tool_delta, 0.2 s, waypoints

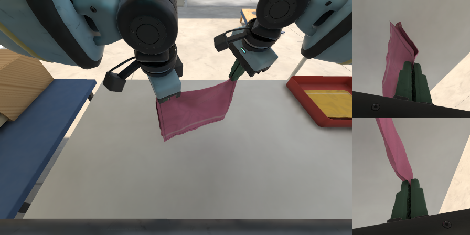R 176 244 370, 0 94 34, -40 -31 86, 2. L -34 245 280, -1 94 34, -39 -31 87, 2. Base. Head 0 50. Camera 531, 0 77 64, 100 0 0

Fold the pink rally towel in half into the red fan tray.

R483494497495497513498 L482519505494497513498 B500500500 E498500
